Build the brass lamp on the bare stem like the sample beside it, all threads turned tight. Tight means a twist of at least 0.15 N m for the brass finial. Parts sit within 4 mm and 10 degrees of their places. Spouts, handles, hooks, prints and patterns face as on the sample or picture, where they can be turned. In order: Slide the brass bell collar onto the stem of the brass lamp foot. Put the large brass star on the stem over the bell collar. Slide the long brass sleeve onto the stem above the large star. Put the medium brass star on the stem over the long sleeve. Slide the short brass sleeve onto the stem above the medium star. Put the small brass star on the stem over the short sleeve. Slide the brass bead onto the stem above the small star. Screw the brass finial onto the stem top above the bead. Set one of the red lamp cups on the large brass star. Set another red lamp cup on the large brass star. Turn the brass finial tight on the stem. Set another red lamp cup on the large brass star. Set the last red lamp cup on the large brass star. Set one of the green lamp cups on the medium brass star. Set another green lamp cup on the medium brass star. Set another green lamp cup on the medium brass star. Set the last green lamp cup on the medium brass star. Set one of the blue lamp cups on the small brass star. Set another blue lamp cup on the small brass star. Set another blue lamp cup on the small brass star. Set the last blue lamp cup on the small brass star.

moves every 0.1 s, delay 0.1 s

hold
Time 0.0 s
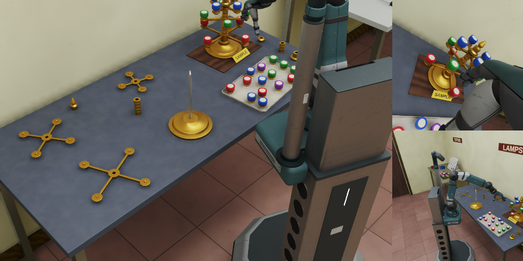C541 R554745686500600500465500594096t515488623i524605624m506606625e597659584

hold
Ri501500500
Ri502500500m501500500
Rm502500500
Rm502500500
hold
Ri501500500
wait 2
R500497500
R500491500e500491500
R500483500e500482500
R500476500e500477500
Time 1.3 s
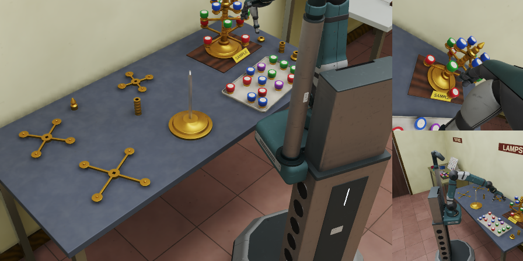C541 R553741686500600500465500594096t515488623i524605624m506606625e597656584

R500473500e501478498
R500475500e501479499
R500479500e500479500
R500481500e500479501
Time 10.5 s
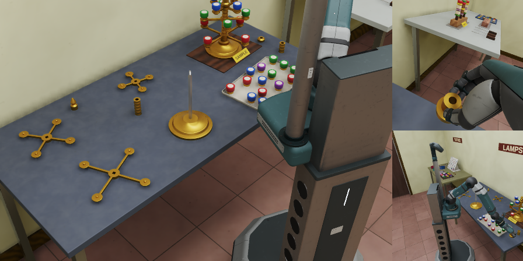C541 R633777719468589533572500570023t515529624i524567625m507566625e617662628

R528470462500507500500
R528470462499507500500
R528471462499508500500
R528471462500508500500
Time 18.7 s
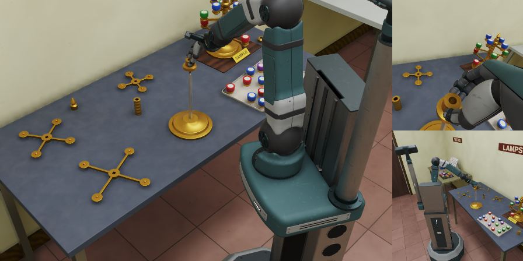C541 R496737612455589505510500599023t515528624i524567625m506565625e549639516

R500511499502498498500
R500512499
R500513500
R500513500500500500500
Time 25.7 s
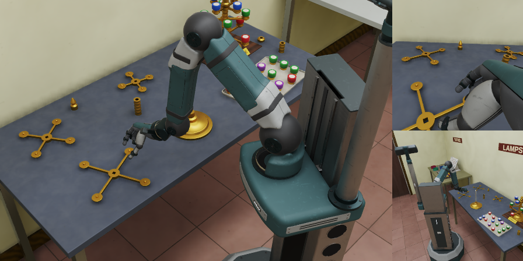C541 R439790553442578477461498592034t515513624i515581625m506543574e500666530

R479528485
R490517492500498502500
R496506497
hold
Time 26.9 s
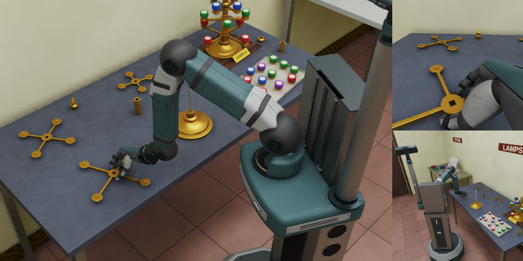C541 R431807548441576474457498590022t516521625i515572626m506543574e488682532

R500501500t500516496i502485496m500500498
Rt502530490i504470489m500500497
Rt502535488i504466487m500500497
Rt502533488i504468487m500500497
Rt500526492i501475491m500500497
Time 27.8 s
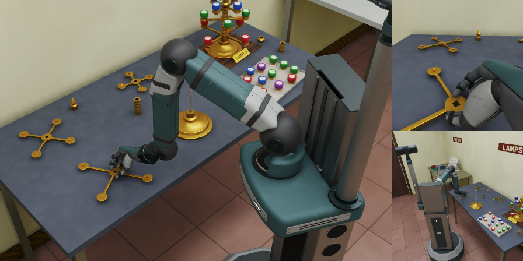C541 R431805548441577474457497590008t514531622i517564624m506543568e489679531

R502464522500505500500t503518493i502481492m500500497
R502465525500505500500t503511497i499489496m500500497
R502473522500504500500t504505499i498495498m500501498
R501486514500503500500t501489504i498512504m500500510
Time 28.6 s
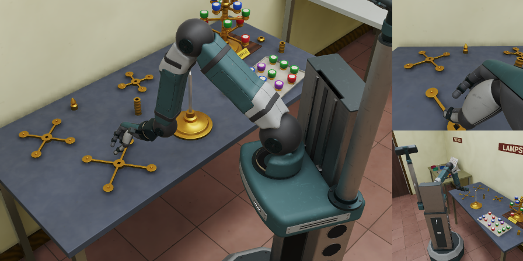C541 R432789559439577478464498593013t515527624i516567625m506543574e499667532

R500500500500499499500t500492500i499507500
R501502500502497496500t500485500i500514500
R502504501504495493500i500513500
R503506502505493491500t500491500
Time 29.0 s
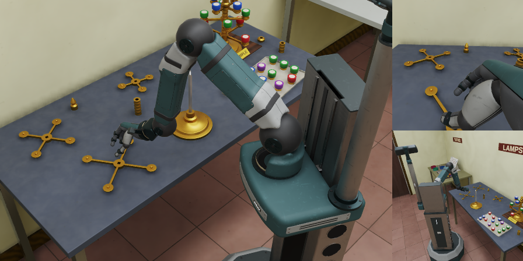C541 R432790559443579478461497592027t515518625i515576626m506543574e499667532

R503508502506492490500
R503509502506491489500
R503510502505491489500
R502511501504493491500
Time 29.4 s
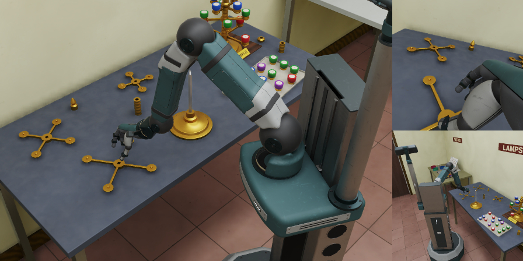C541 R434794560461590479449497586035t515512624i515581625m506543574e499667533

R501510500503495494500
R501507500
hold
R500500500500500500500
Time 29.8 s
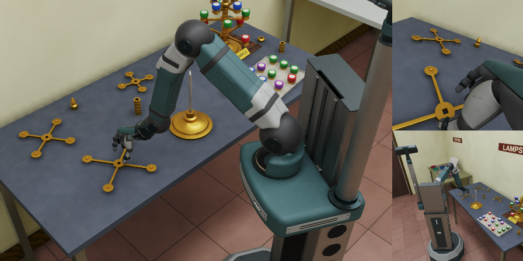C541 R435797560466592480444498583035t515512624i515581625m506543574e498669533

hold
R499502500
R498512499
R498520498500499500500
R498521498
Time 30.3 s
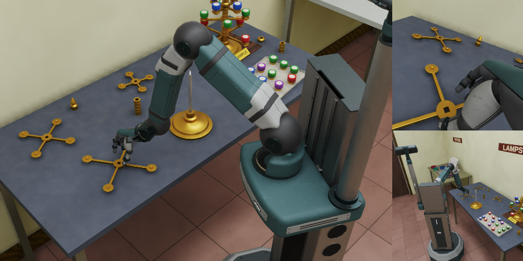C541 R434802560467592480444498583035t515512624i515581625m506543574e496672534

R498516499t500509500i500492500
R499509500t500513500i500488500
R499504500t500513500i500488500
R500501500t500506499i500494499
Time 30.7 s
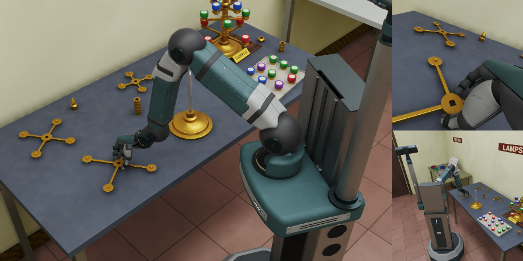C541 R433806559467592480444498583021t515521625i515572626m506543574e493676535

Rt501518495i502482495m500500497
Rt503532489i504468488
Rt503528491i504472491m500500497
Rt502522494i504478494m500500497
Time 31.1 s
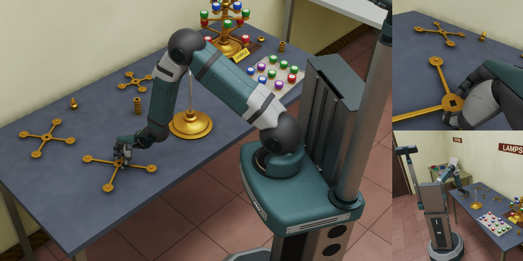C541 R433806559467592480444498583018t515523624i514571625m506543572e493676535

Rt502523494i504477494m500500497
R500496500t502519495i503480495m500500497
R500484500t501516496i502483496m500500497
R501469501t501518496i502481495m500500497
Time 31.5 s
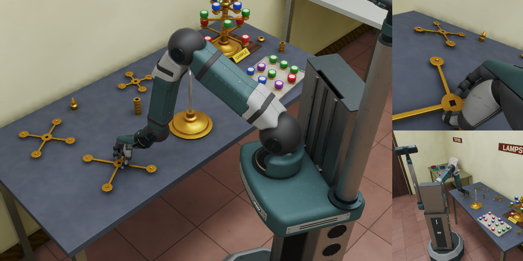C541 R433804559467592479444498583019t515523624i516571625m506543568e495674535

R502454503t501521495i502479494m500500497
R503447503500501500500t502524493i503476493m500500497
R503445504t503527492i504474492
R503445504500501500500t503528491i504472491m500501498
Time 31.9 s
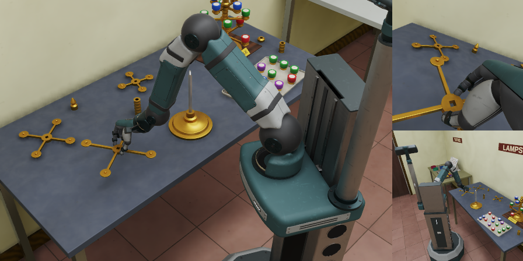C541 R435784561466592480445498583019t515523624i515570625m506543564e506659529

R503445504500501500500i504472490
R503446504500501500500i504474491
R503446505500501500500t502526492i504475492m500501499
R504446505500501500500t502525492i503476492
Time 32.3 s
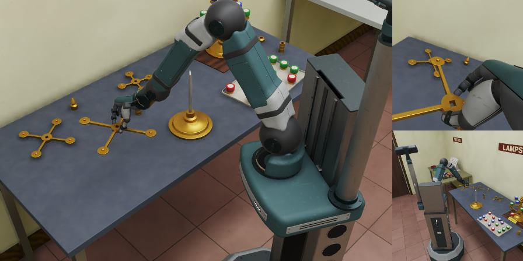C541 R436761563466592481446498584019t515523624i516570625m506545563e521647521

R504445505500501500500
R503448504500501500500t503524493i504477493
R503457504500501500500t502523493i504478493
R502468503
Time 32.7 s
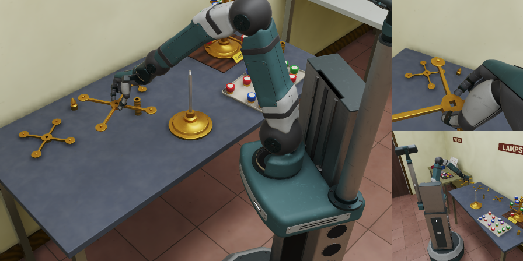C541 R438742564466592481447498585020t515523624i515570625m506545563e532642516

R500483501
R500495500t502524493i503477493
Rt502525492i503476492
hold
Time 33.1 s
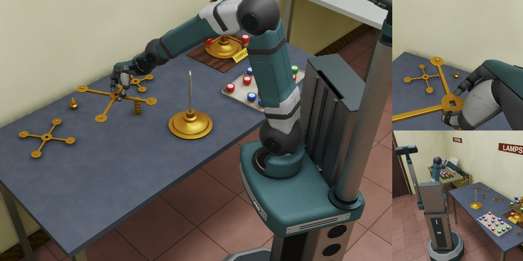C541 R438736565466592482448498585020t515523624i515570625m506545563e536640513

B499500498
B494500488
B486500471
R502498502 B478501453
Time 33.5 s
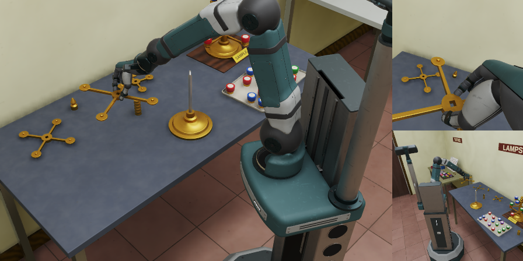C541 R442736570465592483451498587020t515523624i514570625m506545563e539640515

B472502440
B468502434
Rt502524493i504477493 B468502437
B472501443
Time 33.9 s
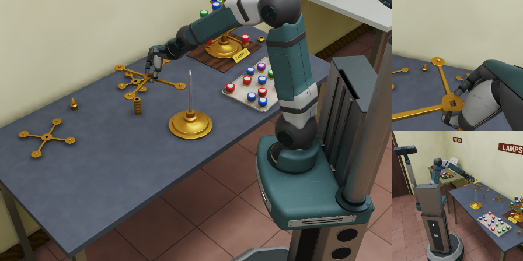C541 R466736593463592489465498594019t515523624i514570625m506545563e550640521

B478501454
B486501470
hold
R499500499
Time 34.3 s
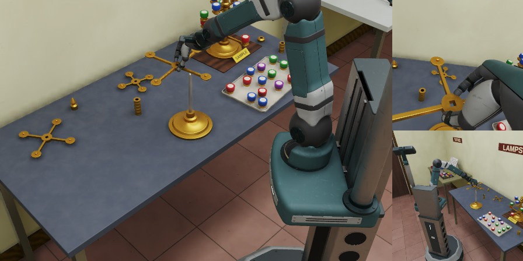C541 R485736606461592493477498597020t515523624i515570625m506545563e562640526

hold
hold
hold
hold
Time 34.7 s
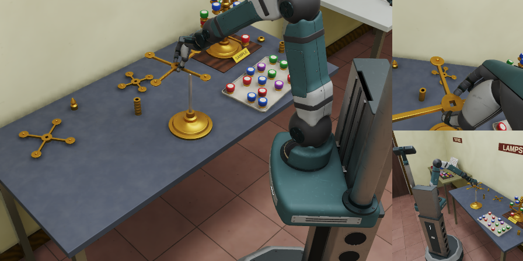C541 R484736606462592493476498597020t515523624i515570625m506545563e562640526

R502499501
R512501507500503500500
R523503513500506500500
R526507514500507500500
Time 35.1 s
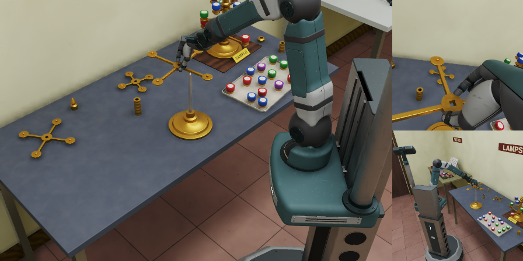C541 R489737608461592495481498598020t515523624i515570625m506545563e563640526

R523510512500506500500
R514507507
R506503503
hold
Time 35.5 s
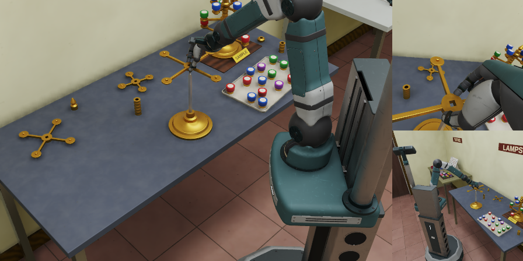C541 R495740612461592497486498599020t515523624i515570625m506545563e563640528

hold
R501504501
R501509501
R501513500500499499500
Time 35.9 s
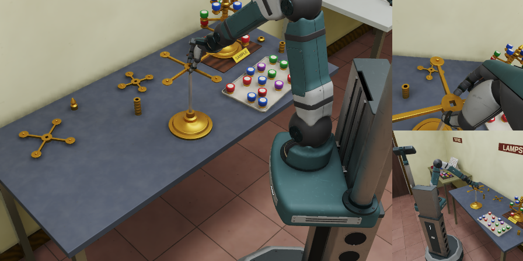C541 R495742612461592497486498599020t515523624i515570625m506545563e563641529

R501513500
R501513500500500500500
R500514500
R500523500
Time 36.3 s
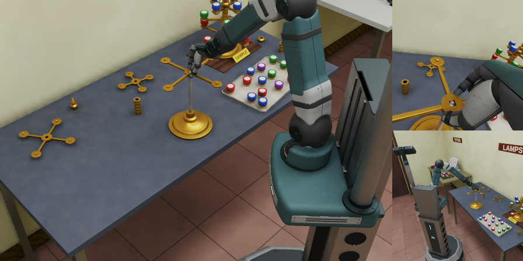C541 R496748612462592497485498599020t515523624i515570625m506545563e560642532

R500533500
R500541500
R500544500
R501545500
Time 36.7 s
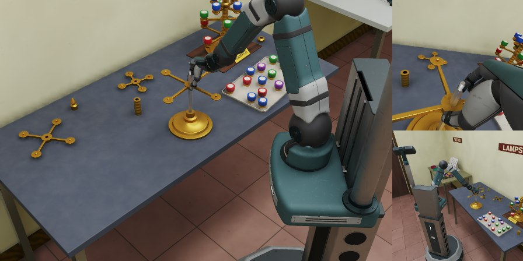C541 R495765612462592496485498599020t515523624i515570625m506545563e553648542

R501545500
R501543500
R501539499
R501529500
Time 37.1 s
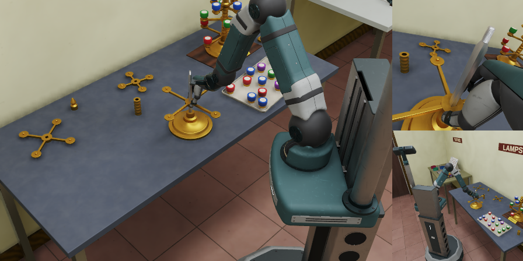C541 R495784612462592496485498599020t515523624i515570625m506545563e545658554

R500518500
R501508500
R501502500
hold
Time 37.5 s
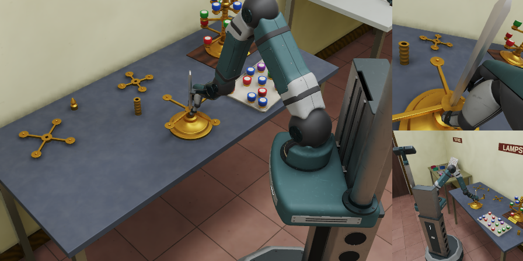C541 R495789612462592497485498599020t515523624i515570625m506545563e543662557

Rt502525492i503476492
hold
R500499500501498498500
R500499500501497497500
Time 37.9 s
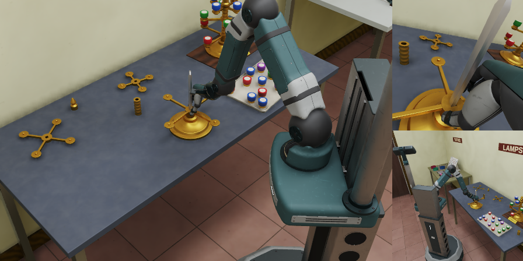C541 R495789612463593496484497599020t515523624i514570625m506545563e543661557

hold
R500499500500499499500
hold
hold
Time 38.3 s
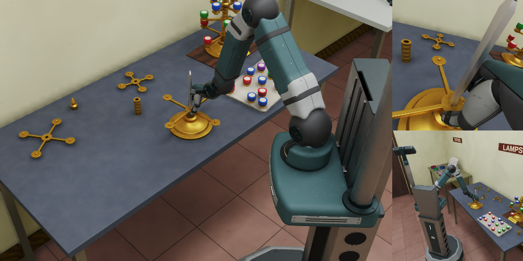C541 R495789612465593496482498598019t515523624i514570625m506545563e543661557

R500500500t501519495i503482495
Rt500506499i501494499
Rt500499500i500501500
Rt500497500i500503500
Rt500495500i500505500
hold
Ri500502500m500500501
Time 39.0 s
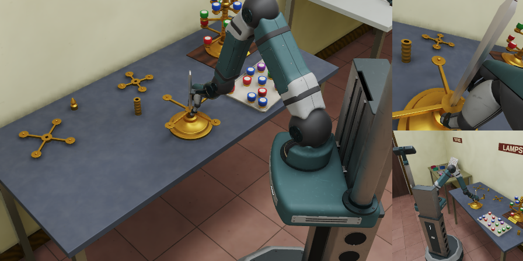C541 R495789612465593496482497598027t515518624i514575625m506545563e543661557

Rt500499500m500499505
Ri501500500m500498507
Rm500498508
Rm500500506
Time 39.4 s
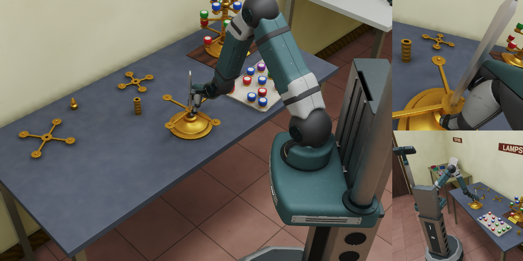C541 R495789612465593496482497598027t515517624i515576625m506543568e543661557

R500501499500502502500m500500505
R501502499499503503500t500505500i500495500
Rm500500502
R500500500500501501500
